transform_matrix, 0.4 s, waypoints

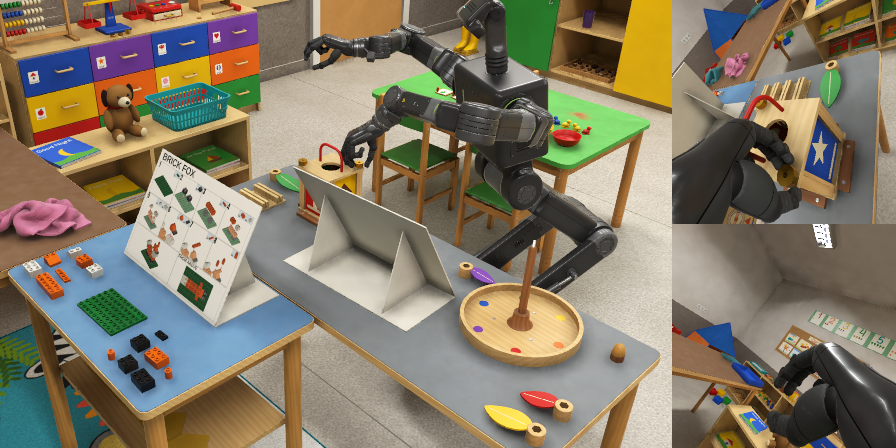R 514 -375 1070, 73 -22 -64, 61 -19 77, 26, tips 15 26 124, 24 67 126, 6 67 126, -10 41 66, -21 40 60. L 493 49 905, 0 0 -100, -92 39 0, 27, tips 15 -26 125, 23 -67 126, 7 -68 125, -10 -40 66, -21 -40 60. Base. Camera 1139 1836 1812, -27 -82 -51, -95 30 2
right matrix: 0.293 0.615 0.732 0.514 0.956 -0.191 -0.222 -0.375 0.003 0.765 -0.644 1.070; gripper: 0.026; thumb: 0.015 0.026 0.124; index: 0.024 0.067 0.126; middle: 0.006 0.067 0.126; ring: -0.010 0.041 0.066; little: -0.021 0.040 0.060
left matrix: -0.390 -0.921 0.000 0.493 -0.921 0.390 -0.001 0.049 0.001 -0.001 -1.000 0.905; gripper: 0.027; thumb: 0.015 -0.026 0.125; index: 0.023 -0.067 0.126; middle: 0.007 -0.068 0.125; ring: -0.010 -0.040 0.066; little: -0.021 -0.040 0.060
base: 0.000 0.000 0.000

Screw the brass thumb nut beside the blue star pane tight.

right matrix: 0.292 0.615 0.732 0.514 0.956 -0.191 -0.221 -0.375 0.004 0.765 -0.644 1.070; thumb: 0.015 0.026 0.125; little: -0.022 0.039 0.059
left matrix: -0.363 -0.932 0.001 0.493 -0.932 0.363 -0.003 0.049 0.003 -0.002 -1.000 0.905; gripper: 0.002; thumb: 0.017 -0.052 0.116; index: 0.022 -0.051 0.121; middle: 0.006 -0.055 0.120; ring: -0.010 -0.040 0.063; little: -0.021 -0.040 0.056
